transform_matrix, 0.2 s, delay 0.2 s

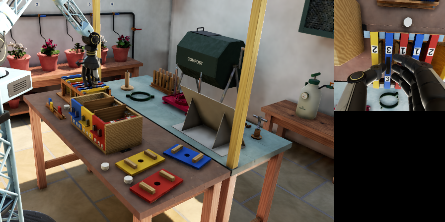R 772 -98 167, 0 0 -100, 61 79 0, 12, tips 0 -19 176, 30 17 178, 0 17 178, -30 17 178. Base. Camera -967 -969 832, 90 20 -40, 25 -97 7
matrix: -0.795 0.607 -0.001 0.772 0.607 0.795 -0.001 -0.098 0.000 -0.002 -1.000 0.167; gripper: 0.012; thumb: 0.000 -0.019 0.176; index: 0.030 0.017 0.178; middle: 0.000 0.017 0.178; ring: -0.030 0.017 0.178
base: 0.000 0.000 0.000

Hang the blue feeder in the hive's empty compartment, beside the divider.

gripper: 0.005; thumb: 0.000 -0.015 0.176; index: 0.030 0.014 0.178; middle: 0.000 0.012 0.178; ring: -0.030 0.014 0.178
